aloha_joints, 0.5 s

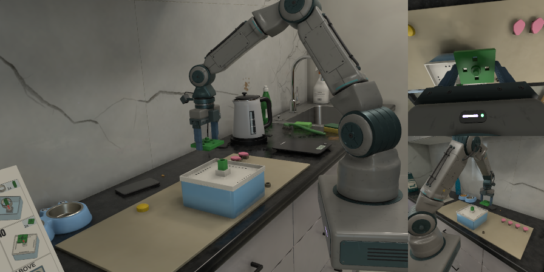R joints 51 31 34 101 -20 55 15, 515 -221 169, 0 0 -100, -42 -91 0, 79. Torso joints 554. Base. Camera 260 975 506, 21 -95 -25, -98 -20 -7
[0.896, 0.539, 0.593, 1.756, -0.355, 0.959, 0.268, 0.72, 0.554, 0.000, 0.000, 0.000]

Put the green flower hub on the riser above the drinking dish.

[0.899, 0.299, 0.679, 2.046, -0.240, 0.879, 0.352, 0.61, 0.554, 0.000, 0.000, 0.000]
